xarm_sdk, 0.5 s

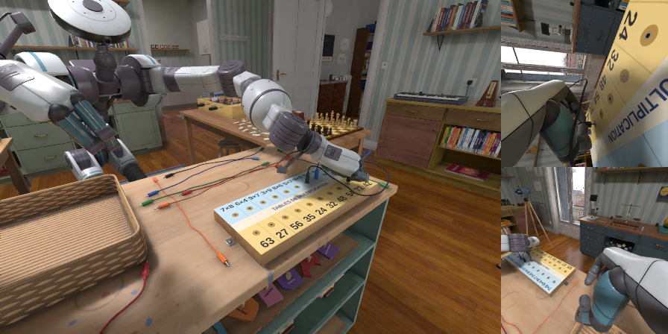R 762 -307 243, 0 48 -88, 100 -1 0, 11, tips 24 36 133, 26 81 135, 8 54 93. L 1083 205 59, 16 75 -64, -99 14 -8, 0, tips 24 -44 133, 27 -70 136, 9 -56 78. Camera 1193 -467 372, -53 74 -41, 82 58 -2
right.set_servo_cartesian([762.0, -307.2, 242.6, -180.0, -28.9, 89.7])
right.set_gripper_position(79)
right.move_thumb(24.3, 36.1, 133.2)
right.move_index(26.2, 80.7, 134.9)
right.move_middle(8.4, 54.4, 93.1)
left.set_servo_cartesian([1083.0, 205.1, 59.0, -172.9, 49.8, -92.7])
left.set_gripper_position(0)
left.move_thumb(23.9, -44.3, 132.7)
left.move_index(27.3, -70.1, 135.6)
left.move_middle(8.9, -56.2, 78.5)

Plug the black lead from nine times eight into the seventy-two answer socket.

right.set_servo_cartesian([762.2, -307.0, 242.4, -180.0, -28.9, 89.7])
right.set_gripper_position(78)
right.move_thumb(23.8, 36.4, 132.9)
right.move_index(26.4, 80.3, 134.6)
right.move_middle(8.4, 54.4, 93.2)
left.set_servo_cartesian([1083.5, 206.6, 47.0, -173.1, 49.8, -92.8])
left.set_gripper_position(2)
left.move_thumb(25.8, -53.2, 128.7)
left.move_index(29.1, -60.2, 130.4)
